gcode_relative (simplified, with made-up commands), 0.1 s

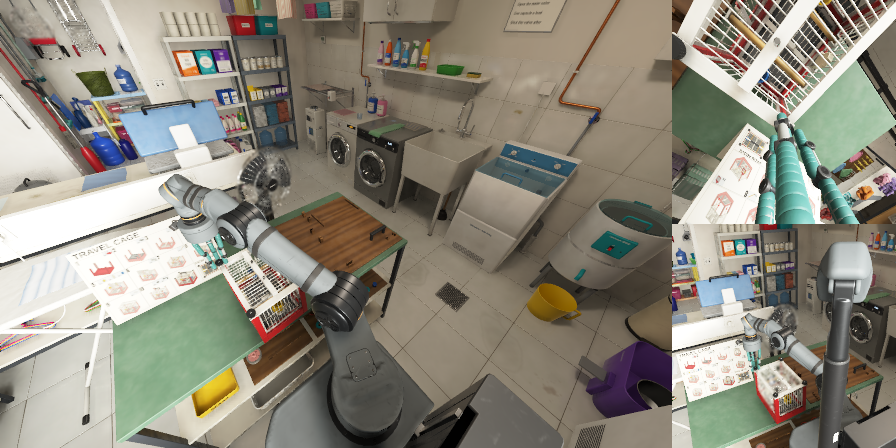R 675 127 214, 0 0 -100, -100 6 0, 31. Base. Camera 6 117 847, 59 -47 -66, -62 -78 0

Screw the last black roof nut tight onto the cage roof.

G91 G1 X-0.5 Y0.1 Z-0.5 A0.0 B-0.1 C11.3 S31.4
